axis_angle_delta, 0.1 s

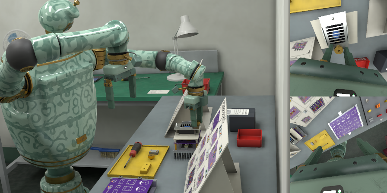R 464 -121 346, 0 0 -100, 0 -100 0, 110. L 519 286 130, -2 1 -100, 4 100 1, 35. Base. Camera 1280 -1210 754, -53 80 -29, 84 53 -8

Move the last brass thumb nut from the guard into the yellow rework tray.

right position: 0.0 0.0 0.0
left position: 0.0 0.0 -0.1; rotation: -0.02 -0.01 -1.00 17.9
base: 0.0 0.0 0.0
